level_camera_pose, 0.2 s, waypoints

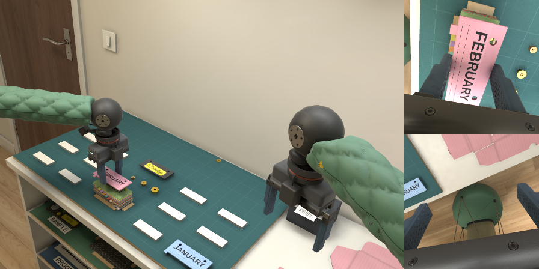R 207 515 543, 0 100 0, 64 0 -77, 110. L -229 710 925, 0 100 0, 62 0 78, 49. Camera 1606, 3 51 86, 100 -6 0
R552629386500600500564500423110 L443678481500600500562500578049

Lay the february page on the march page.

L443677481500600500562500578044
